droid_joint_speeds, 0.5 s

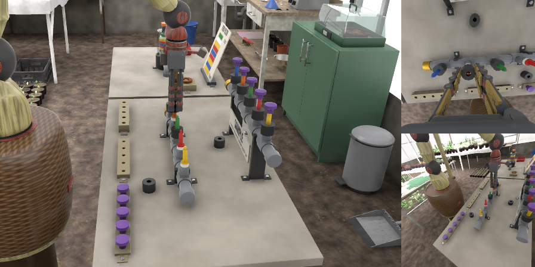R joints -22 7 34 97 0 42 -161, 506 196 147, -1 0 -100, 5 -100 0, 35. Torso joints 249. Camera 505 -1079 697, 6 89 -46, 100 -5 4

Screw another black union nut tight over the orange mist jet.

[0.00, 0.07, 0.06, -0.01, 0.00, -0.12, 0.00, 0.81, 0.000]
